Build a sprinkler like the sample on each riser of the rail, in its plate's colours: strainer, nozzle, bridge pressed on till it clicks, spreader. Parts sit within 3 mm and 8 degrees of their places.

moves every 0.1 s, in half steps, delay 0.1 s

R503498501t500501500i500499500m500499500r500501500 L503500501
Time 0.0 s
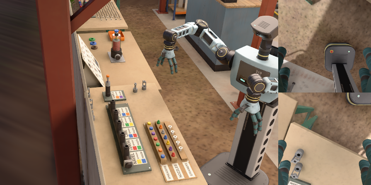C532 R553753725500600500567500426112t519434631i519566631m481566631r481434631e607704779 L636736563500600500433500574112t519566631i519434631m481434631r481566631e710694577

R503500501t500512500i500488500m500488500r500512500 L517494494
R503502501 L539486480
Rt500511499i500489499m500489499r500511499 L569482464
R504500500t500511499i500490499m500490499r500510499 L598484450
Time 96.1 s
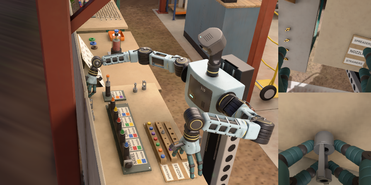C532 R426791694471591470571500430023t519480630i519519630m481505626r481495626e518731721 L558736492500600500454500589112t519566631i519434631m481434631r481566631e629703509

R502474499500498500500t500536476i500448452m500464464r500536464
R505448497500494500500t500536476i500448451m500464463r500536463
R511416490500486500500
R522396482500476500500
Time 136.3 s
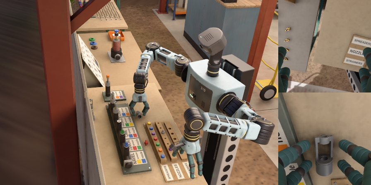C532 R511792652502599486599500513042t518471631i519529631m481529631r481471631e530728733 L558736492500600500454500589112t519566631i519434631m481434631r481566631e629703509

R501500502t500506500i500495500m500495500r500506500
Rt500510500i500490500r500510500
Rt500505500i500494500m500495500r500505500
Rt500505500i500496500m500495500r500505500
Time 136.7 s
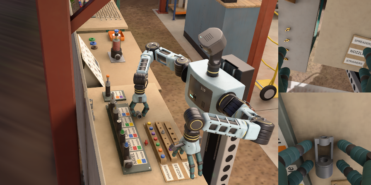C532 R511793652502599486599500513033t518476631i519525631m481526631r481475631e530728733 L558736492500600500454500589112t519566631i519434631m481434631r481566631e629703509

Ri500497500m500495500r500503500
Rt500506498i500492498m500491497r500509497
Rt500518492i500472487m500472487r500528487
Rt500528485i500459475m500459475r500541474
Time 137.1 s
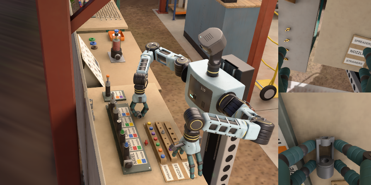C532 R511793652502599486599500513024t518480631i519521631m481522631r481479631e530728733 L558736492500600500454500589112t519566631i519434631m481434631r481566631e629703509

R503494501t500524488i500465480m500461477r500538478
R503474501t500517492i500475487m500465481r500533482
R500446500t500514494i500478489m500468483r500529485
R501416497504496500500t500513495i500480491m500470485r500527487
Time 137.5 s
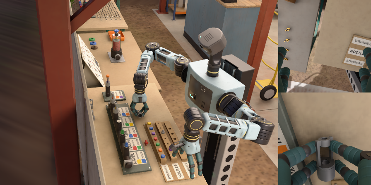C532 R511792652502599486599500513011t518486628i519513628m481521631r481483629e530728733 L558736492500600500454500589112t519566631i519434631m481434631r481566631e629703509

R502398490513490503500t500512495i500481491m500471486r500526488
R501402475522480504500t500511496i500482492m500472487r500525489e437478443 Le498498501
R497416459530474507500t500510496i500483493m500473488r500524490
R492436446535470507500i500484493m500474488r500523490
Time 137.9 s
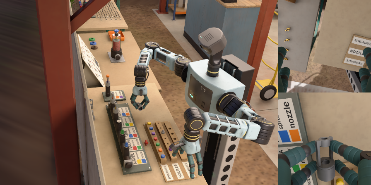C532 R511776650501600491598501517012t518486629i519514628m481521631r481482629e526726730 L558736492500600500454500589112t519566631i519434631m481434631r481566631e629703509

R491450439537470510500t500509497i500485495m500475489r500522491
R491460439535470511500i500486495m500476489r500521491
R494466440534468514500r500521492e445462380
R495470442532468515500t500508497i500488495m500477490r500520492e462446382
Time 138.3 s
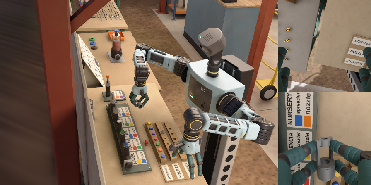C532 R509767641496599512594500535012t518485629i519514629m481521631r481482629e511721711 L558736492500600500454500589112t519566631i519434631m481434631r481566631e629703509

R493474443532468518500t500507497i500490496m500479491r500518493e476434388
R492478446531468520500t501505498i500491497m500481492r500516494e491426395
R493480447529468521500i500492498r500515495e503424397
R492480450530468523500m500482493e515422398
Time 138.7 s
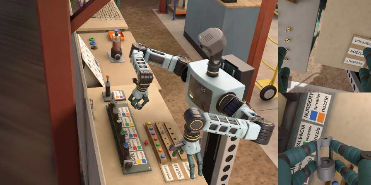C532 R507762631483594529586499552013t518485629i519514629m481521631r481482629e506711691 L558736492500600500454500589112t519566631i519434631m481434631r481566631e629703509

R493480452528470524500i500491497m500480492r500517494e526422401
R491480453526470525500e535426406
R491480453524468526500i500492497m500482493r500516495e544428410
R491482453523468527500e553432412
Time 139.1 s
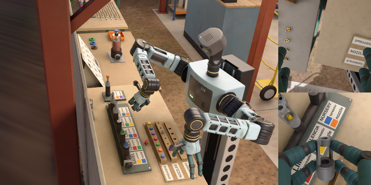C532 R505759623465584540575500566013t519485629i519514629m481521631r481482630e509697674 L558736492500600500454500589112t519566631i519434631m481434631r481566631e629703509

R490482454524468528500e558438416
R490484454522468529500t499504498r500516494e553458423
R488482455520468530500i500493498e544476432
R488482455518468531500m500480492
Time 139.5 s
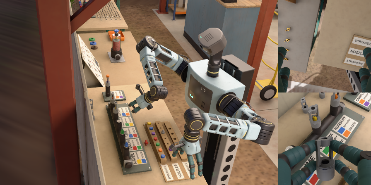C532 R502756614444571543561500579014t519485629i519514629m481521631r481481630e518687659 L558736492500600500454500589112t519566631i519434631m481434631r481566631e629703509

R488484455518468531500t500507498i500490497m500477490r500519493
R487484453516468532500t500508497i500489496m500476489r500520492
R485484449515468533500
R484482447513468534500t500507498i500490496m500478491r500519493
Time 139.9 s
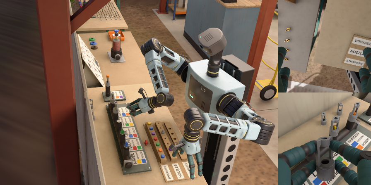C532 R499753606425554539546499589013t518485629i519514629m481521631r481482630e524685649 L558736492500600500454500589112t519566631i519434631m481434631r481566631e629703509

R483484446511468535500m500479491r500518493
R481484442509468536500i500491497
R480484439508468537500t500506498i500492498m500480492r500517494
R477484433507468535500t500505498i500494498m500482492r500515495e524518459
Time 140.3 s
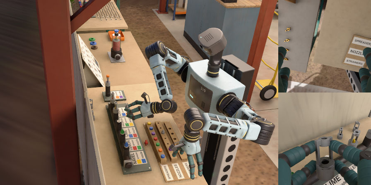C532 R496749595410535527529500596013t518485630i519514629m481521631r481482630e530686641 L558736492500600500454500589112t519566631i519434631m481434631r481566631e629703509

R476488431504470534500t501503499i500495499m500483494r500513496e519524459
R477500438504474529500i500496499m500484494r500512496e514532461
R482514448501478524500t500502499i500497499m500485494e503540467
R491534469501486515500r500511496e485550476
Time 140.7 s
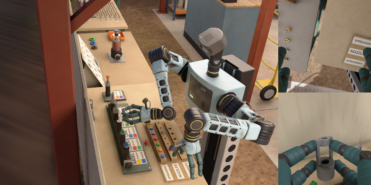C532 R491747583402515512512500599014t519484630i519515629m481521631r481481630e534689634 L558736492500600500454500589112t519566631i519434631m481434631r481566631e629703509

R495546487i500497499e474554484
R497540499t500505498i500495498m500482492r500515495e478542491
R500522504t500507497i500492497m500479491r500519493
Rt500508497i500490496m500477490r500520492
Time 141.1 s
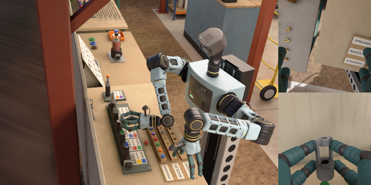C532 R490753579401508506506500600015t518484630i519514629m481521630r481481630e531697631 L558736492500600500454500589112t519566631i519434631m481434631r481566631e629703509

Rt500509497i500489496m500476489r500522491
Rt500509497i500488496m500475488r500523491
R499500503500498500500
R500500504497488504500t500508497i500489496m500477489r500520492
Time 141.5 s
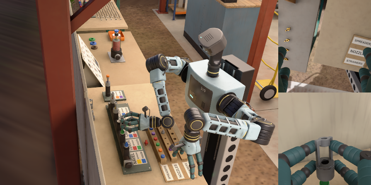C532 R490754579401508506506500600013t518485629i519514629m481520630r481481630e530698631 L558736492500600500454500589112t519566631i519434631m481434631r481566631e629703509

R500500504496480509500t500507498i500490497m500478491r500519493
R503502505496472513500t500506498i500492497m500479491r500518493
R503506505495470516500m500480492r500517494
R503510505495468516500t500505498i500494498m500481492r500516494
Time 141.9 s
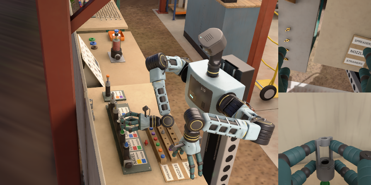C532 R490754579400504496497501600013t518485630i519514629m481521630r481481630e530696632 L558736492500600500454500589112t519566631i519434631m481434631r481566631e629703509

R501514506495470516500t500504498m500482492r500515495
R501518506497480511500t500504499i500495499m500483493r500514496
R500522504498490505500m500482493r500515495e487522497
R501522502t500506498i500492498m500479491r500518493e481530498
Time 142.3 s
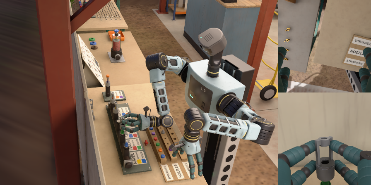C532 R490756579402495479479503598014t518484630i519514629m481521630r481481630e530696632 L558736492500600500454500589112t519566631i519434631m481434631r481566631e629703509

R501522502i500493498m500481492r500517494e480528501
Rt500505498i500495498m500482493r500515495e488520499
Rt500503499i500497499m500484494r500513496
R502500504m500485494r500512496
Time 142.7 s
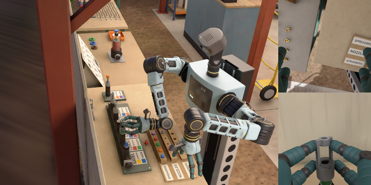C532 R490760579403494478478503597014t518484630i519514629m481521630r481481630e527700632 L558736492500600500454500589112t519566631i519434631m481434631r481566631e629703509

Ri500497499
Rr500513496
R500500504m500484494r500514496
R500504504i500496499m500483493
R500510504r500514495
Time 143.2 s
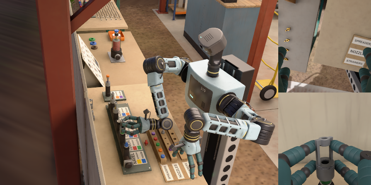C532 R490760579403494478478503597015t518484630i519515629m481521630r481481630e527701632 L558736492500600500454500589112t519566631i519434631m481434631r481566631e629703509

R502516504m500484494
R501518502
R501516502r500513496
R499512503i500497500
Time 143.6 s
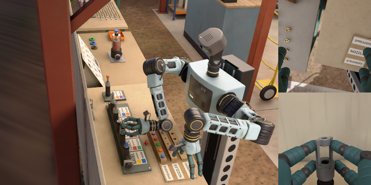C532 R490763579403494478478503598015t518484630i519515629m481521630r481481630e527703631 L558736492500600500454500589112t519566631i519434631m481434631r481566631e629703509

R500510504
R502506504
R502504504i500497499m500485495r500512496
Rt500503499m500486495
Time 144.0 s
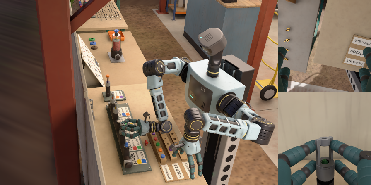C532 R490765579403494478478503597015t518484630i519515630m481521630r481481630e527704631 L558736492500600500454500589112t519566631i519434631m481434631r481566631e629703509

Rt500502499i500498499m500487495r500511496
Ri500499500r500511497
Ri500498500m500486495r500512496
Rm500488496r500510497
R501500502t500501500i500499500m500496499r500503499
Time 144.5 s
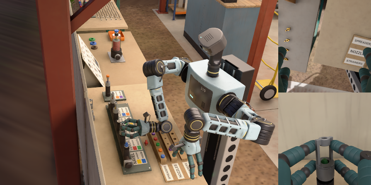C532 R490765579403495478478503597016t518483630i519515629m481521630r481481630e527704631 L558736492500600500454500589112t519566631i519434631m481434631r481566631e629703509

R501502502t500499500i500501500m500501500r500499500
Rt500497500i500503500m500503500r500497500
Rt500495500i500506500m500505500r500495500
Rt500487501i500515501m500512500r500488501
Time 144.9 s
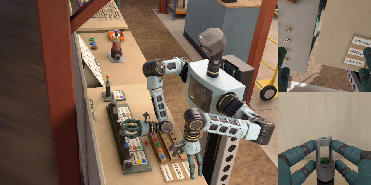C532 R490765579403494478478503597018t518482630i519516630m481523631r481479630e527705630 L558736492500600500454500589112t519566631i519434631m481434631r481566631e629703509

R500500504i500513501m500508500r500491501
Rm500504500
R500496504
R502472504504500500500
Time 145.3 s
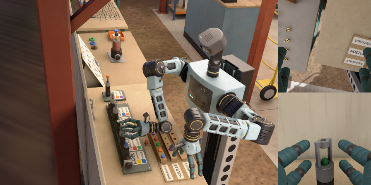C532 R490765579403494478478503597043t518470631i519529631m481531631r481470631e527705630 L558736492500600500454500589112t519566631i519434631m481434631r481566631e629703509

R502448504507502496500t500499500
R504444503508506485500i500501501
R506458504508512471500
R506472504508514462500
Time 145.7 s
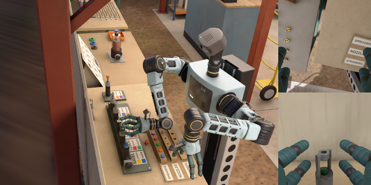C532 R490759579402498479479500598046t518469631i519531631m481531631r481469631e527699633 L558736492500600500454500589112t519566631i519434631m481434631r481566631e629703509

R504480503508516458500
R502482504507516456500
R501484502504516455500
R502484504504516455500
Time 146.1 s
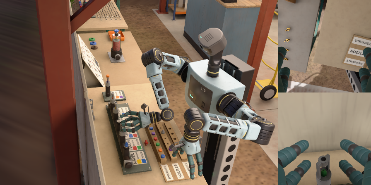C532 R491756579403522488488500599047t518469631i519531631m481531631r481469631e524694640 L558736492500600500454500589112t519566631i519434631m481434631r481566631e629703509

R502484504502516456500
R499484503502518456500
R499486503499518455500
R498486501499516455500
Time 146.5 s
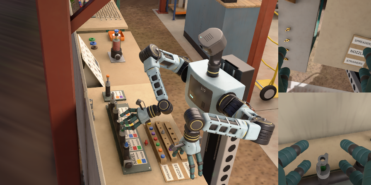C532 R491754580411546498498500600047t518469631i519531631m481531631r481469631e521692646 L558736492500600500454500589112t519566631i519434631m481434631r481566631e629703509

R496486502498516456500
R496484502497516454500
R496486505495516455500
R496486505495516455500
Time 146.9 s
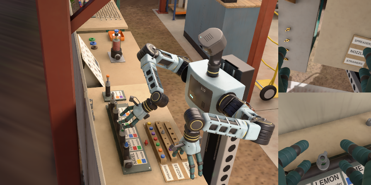C532 R491752580427568506508500600047t518469631i519531631m481531631r481469631e518693649 L558736492500600500454500589112t519566631i519434631m481434631r481566631e629703509

R495486503493516456500
R495486503493518456500
R493486504491518457500
R491486505490518458500
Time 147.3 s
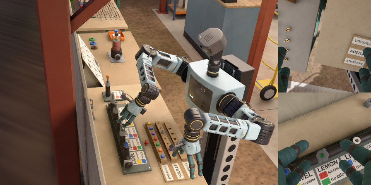C532 R491750580448585510518500598047t518469631i519531631m481531631r481469631e516696651 L558736492500600500454500589112t519566631i519434631m481434631r481566631e629703509

R491486505489516456500
R489486505487516457500
R489488505487516457500
R489488505485516458500
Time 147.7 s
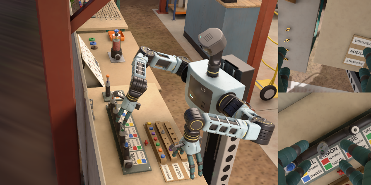C532 R489749580473596508528500596047t518469631i519531631m481531631r481469631e514699652 L558736492500600500454500589112t519566631i519434631m481434631r481566631e629703509

R489490505485516458500
R488490506483516459500
R486492507483518459500
R486494507483516464500
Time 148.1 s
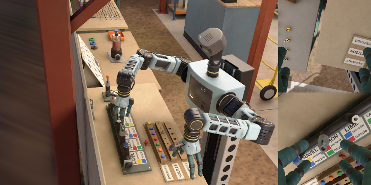C532 R488747580498600501537500593047t518469631i519531631m481531631r481469631e512703653 L558736492500600500454500589112t519566631i519434631m481434631r481566631e629703509

R488498508484514465500
R496506505486512473500
R502514504490508480500
hold
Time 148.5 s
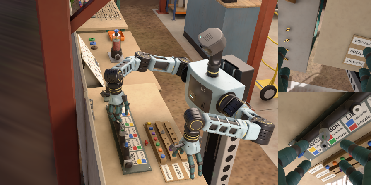C532 R486746581519598491545500589047t518469631i519531631m481531631r481469631e510707653 L558736492500600500454500589112t519566631i519434631m481434631r481566631e629703509

R504508503497502495500
hold
hold
hold
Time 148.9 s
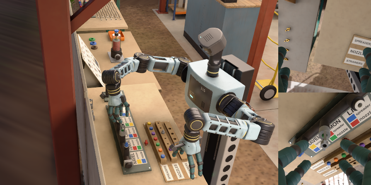C532 R487748580523597488547500588047t518469631i519531631m481531631r481469631e509709654 L558736492500600500454500589112t519566631i519434631m481434631r481566631e629703509

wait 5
R513518500
R522538495
R531560491
R532570488
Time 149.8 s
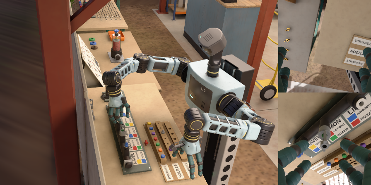C532 R488751580523597488547500588047t518469631i519531631m481531631r481469631e509710655 L558736492500600500454500589112t519566631i519434631m481434631r481566631e629703509

R529570490
R521562493
R514552497
R507542501
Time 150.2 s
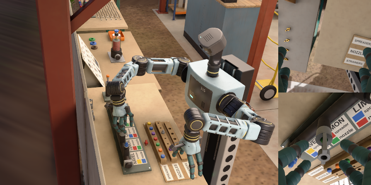C532 R493763577523597488547500588047t518469631i519531631m481531631r481469631e507715656 L558736492500600500454500589112t519566631i519434631m481434631r481566631e629703509

R504528503
hold
hold
R502500504t500506500i500493500m500495501r500506500
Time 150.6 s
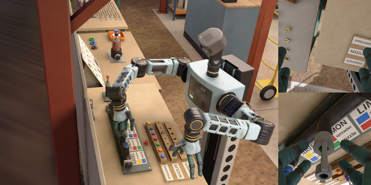C532 R494768577523597488547500588047t518469631i519531631m481531631r481469631e507717656 L558736492500600500454500589112t519566631i519434631m481434631r481566631e629703509

Rt500512500i500487500m500489501r500512500
Rt500512500i500487499m500488500r500512500
Rt500504499i500492498m500493498r500507498
Rt500517493i500473488m500474489r500526489
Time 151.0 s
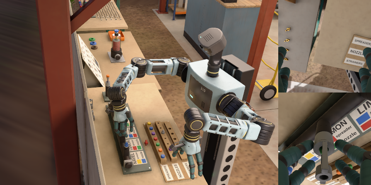C532 R494768577523597488547500588027t518478631i519522631m481523631r481478631e507717656 L558736492500600500454500589112t519566631i519434631m481434631r481566631e629703509

Rt500531484i500457472m500458473r500541473
R502498504500502500500t500539474i500449455m500454459r500545459
R501498502500512500500i500449452m500464466r500535466
R498498501500524500500t500539473i500447449m500463464r500537464
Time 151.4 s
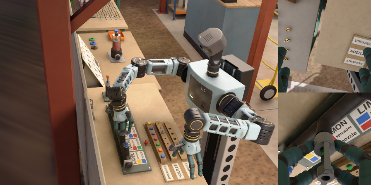C532 R494769577523597488547500588022t518481629i519519630m481505625r481496624e507717656 L558736492500600500454500589112t519566631i519434631m481434631r481566631e629703509

R498498501500532500500t501539474
R498498501500536500500
R498498501500538500500
R498500501500538500500
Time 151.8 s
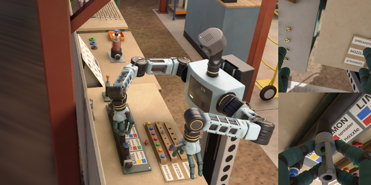C532 R493768576521597484560500580021t519482629i519519630m481505625r481496625e506717658 L558736492500600500454500589112t519566631i519434631m481434631r481566631e629703509

R496498502500538500500
R496498502500538500500
R496498502500538500500e500488509
R497498504500538500500t498538475
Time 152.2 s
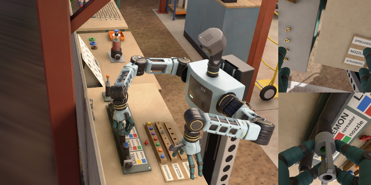C532 R493768575517597480576500564021t520482629i519519631m481505625r481496625e506716660 L558736492500600500454500589112t519566631i519434631m481434631r481566631e629703509

R497498504500538500500
R497498504500538500500
R496498502500538500500
R498498501500534500500
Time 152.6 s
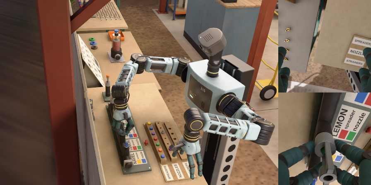C532 R492768575512597477589500546021t517482629i519519630m481505625r481496625e506714662 L558736492500600500454500589112t519566631i519434631m481434631r481566631e629703509

R499498503500524500500
hold
hold
hold
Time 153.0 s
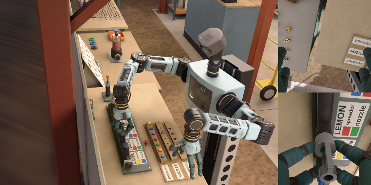C532 R491768575508597475595500531021t517482629i519519631m481505625r481496625e506713663 L558736492500600500454500589112t519566631i519434631m481434631r481566631e629703509

R501500502510492497500
R502502499517486494500
R502504499517486494500
R502508499
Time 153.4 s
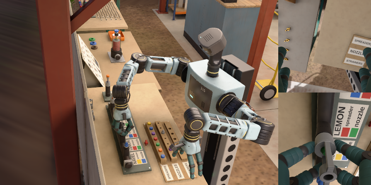C532 R491769575511597480594497534021t517482629i519519631m481505625r481496625e506713660 L558736492500600500454500589112t519566631i519434631m481434631r481566631e629703509

R501516502502496499500
R502522504t502538476i500447448
R502530504
R502536504
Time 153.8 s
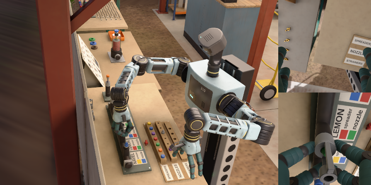C532 R491770575513598484592494538021t517482629i519519630m481505625r481496625e507714657 L558736492500600500454500589112t519566631i519434631m481434631r481566631e629703509

Rt501539474i500447450
R500534504
hold
hold
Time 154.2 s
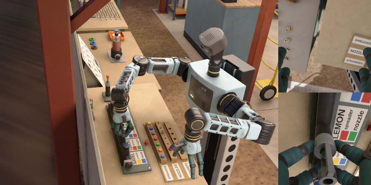C532 R491771574512598484592495538021t519482628i519519630m481505625r481496625e507715656 L559736492500600500454500589112t519566631i519434631m481434631r481566631e629703509

hold
R500516504499498498500
R503506505499494498500
R503498505499492498500
